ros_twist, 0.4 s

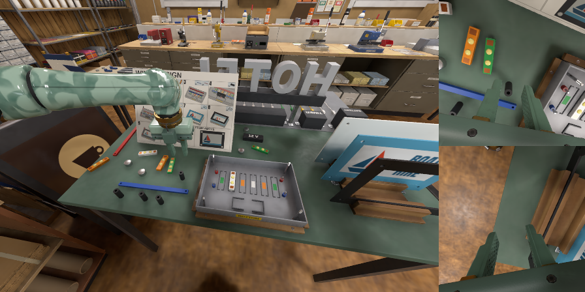R 277 -500 142, 1 0 -100, 93 36 1, 40. L 515 133 98, 0 0 -100, -1 -100 0, 30. Base. Head 0 44. Camera 182 0 447, 72 0 -70, 0 -100 0

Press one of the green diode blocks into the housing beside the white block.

right_twist: {linear: {x: 0.000, y: 0.000, z: 0.000}, angular: {x: 0.00, y: 0.00, z: 0.00}}
right_gripper: {position: 0.040}
left_twist: {linear: {x: 0.031, y: 0.109, z: -0.075}, angular: {x: 0.00, y: 0.00, z: 0.09}}
left_gripper: {position: 0.030}
cmd_vel: {linear: {x: 0.000, y: 0.000}, angular: {z: 0.000}}
head: {pan: 0.00, tilt: 0.00}
